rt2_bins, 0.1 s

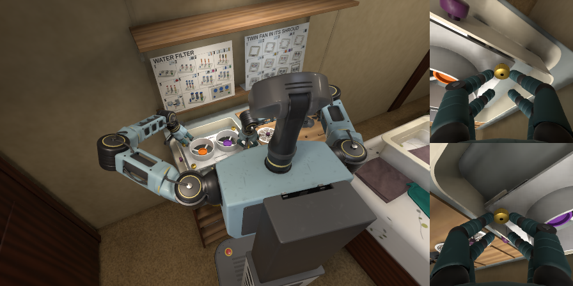R 439 -64 78, 30 -14 -94, 43 90 1, 22, tips 18 -18 131, 19 19 131, -19 19 131, -19 -20 131. L 539 245 79, 23 -27 -94, 77 64 0, 22, tips 18 19 131, 19 -19 131, -19 -19 131, -19 19 131. Base. Camera -240 205 828, 69 -10 -72, -20 -98 -6

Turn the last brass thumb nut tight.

0 128 127 128 129 129 123 242 128 126 128 128 132 128 128 128 128 128 129 129 128 128 128 128 128 123 212 128 128 128 128 129 128 128 128 128 128 127 128 128 128 128
